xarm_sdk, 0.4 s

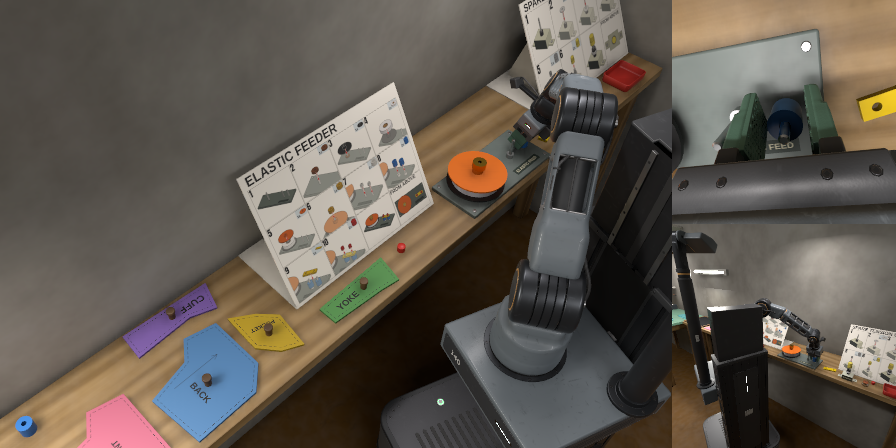R -244 -473 843, 13 -32 -94, -94 -34 -1, 36. Base. Camera 663 452 1906, -27 -60 -75, -92 40 0
arm.set_servo_cartesian([-243.6, -473.2, 843.4, -179.4, -20.3, -70.0])
arm.set_gripper_position(323)
base.move(0.0, 0.0, 0.0)

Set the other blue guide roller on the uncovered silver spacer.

arm.set_servo_cartesian([-243.1, -473.0, 869.2, -179.5, -20.3, -70.0])
